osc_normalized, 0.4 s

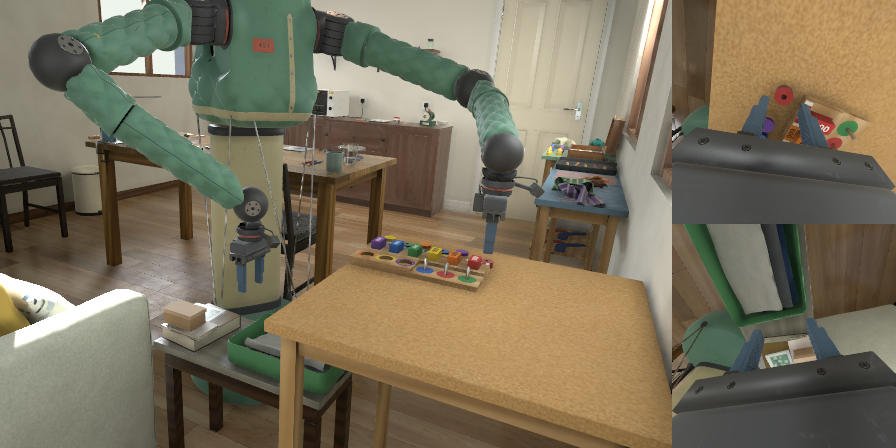R 567 -224 641, 0 0 -100, 56 -83 0, 60. L 937 210 812, -1 0 -100, 69 -72 0, 41. Base. Camera 1693 -609 1151, -84 47 -28, 47 88 5

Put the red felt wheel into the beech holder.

[0.000, 0.000, 0.000, 0.000, 0.000, 0.000, -0.08, 0.001, 0.008, -0.100, -0.011, -0.005, -0.213, 0.25, 0.000, 0.000, 0.000]
